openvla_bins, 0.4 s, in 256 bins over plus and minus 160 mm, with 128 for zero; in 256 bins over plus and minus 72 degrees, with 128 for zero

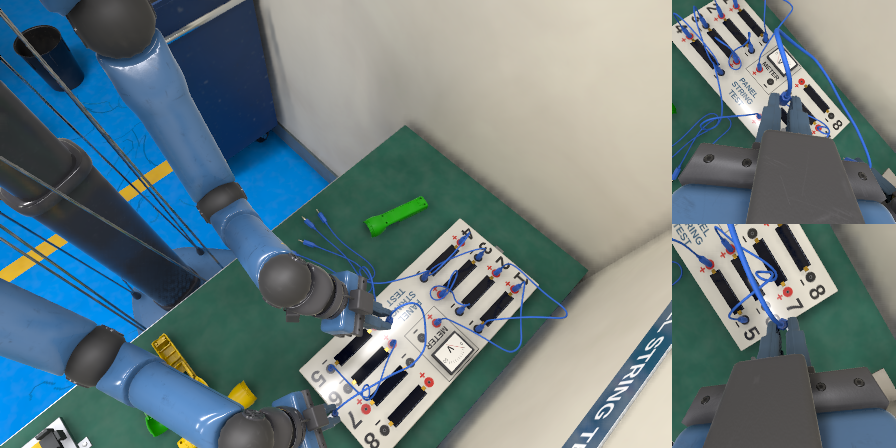R -13 349 758, 49 23 84, 35 83 -43, 11. L 80 167 733, 68 39 62, -11 89 -43, 12. Base. Camera 1011, -1 -44 -90

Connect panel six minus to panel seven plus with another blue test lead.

159 150 179 130 124 125 0 150 146 140 130 123 125 0 128 128 128
